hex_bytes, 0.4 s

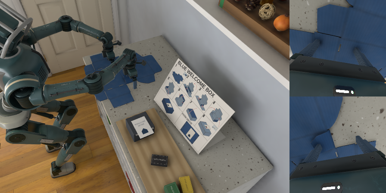R -85 1059 1016, 2 100 -2, 41 -3 -91, 110. L -235 1078 1200, 1 100 0, 41 0 -91, 110. Base. Camera 1093, 0 77 64, 100 0 0

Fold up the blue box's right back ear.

7F87C68A98008008000008008008008008008000008007FE7FD
